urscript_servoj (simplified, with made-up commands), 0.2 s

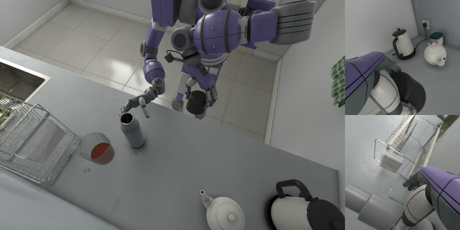R joints 21 26 -33 112 111 52 -2, 523 -162 129, 92 39 8, 39 -92 0, 96, tips 15 -12 123, 21 106 124, 4 106 125, -13 107 121. L joints 150 16 -113 116 96 -105 170, 440 88 290, 28 2 -96, -22 -97 -8, 65, tips 16 -7 124, 21 -86 125, 5 -88 125, -12 -82 121. Torso joints 459. Camera 814 129 835, -45 -16 -88, -38 92 2
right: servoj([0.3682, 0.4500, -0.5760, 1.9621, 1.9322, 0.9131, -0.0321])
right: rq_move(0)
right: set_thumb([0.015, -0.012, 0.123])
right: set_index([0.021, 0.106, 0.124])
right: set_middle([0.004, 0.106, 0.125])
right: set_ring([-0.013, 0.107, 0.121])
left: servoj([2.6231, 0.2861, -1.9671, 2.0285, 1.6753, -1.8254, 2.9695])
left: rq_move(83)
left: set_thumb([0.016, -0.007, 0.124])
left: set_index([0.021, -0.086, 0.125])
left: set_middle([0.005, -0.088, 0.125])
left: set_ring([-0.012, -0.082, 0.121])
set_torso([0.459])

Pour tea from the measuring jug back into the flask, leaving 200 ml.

right: servoj([0.4030, 0.4605, -0.5554, 2.0635, 1.9984, 0.9342, -0.1329])
left: servoj([2.6764, 0.2946, -1.9409, 2.0477, 1.6929, -1.8489, 2.9816])
left: rq_move(124)
left: set_thumb([0.022, -0.068, 0.101])
left: set_index([0.020, -0.048, 0.116])
left: set_middle([0.005, -0.067, 0.121])
left: set_ring([-0.010, -0.073, 0.120])
set_torso([0.435])
